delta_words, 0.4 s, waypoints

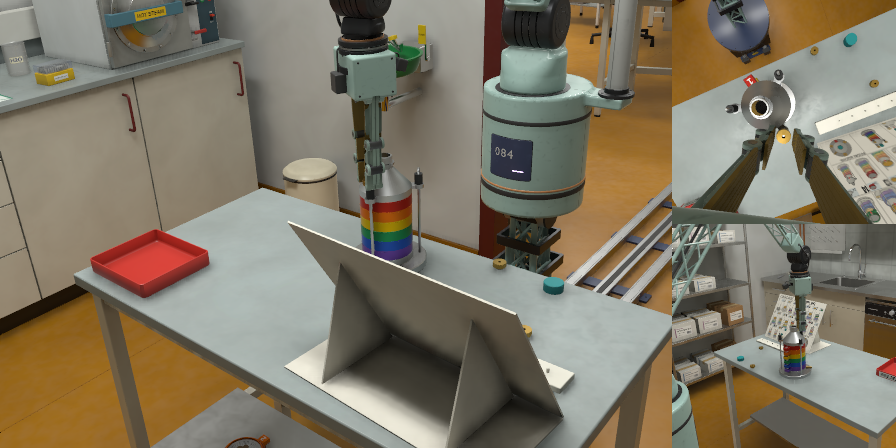R 31 523 1293, 0 100 0, 30 0 -95, 34. Base. Camera 756, -3 44 90, 100 6 0

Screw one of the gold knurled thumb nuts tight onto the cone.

R ccw 25 close 18 B500500500
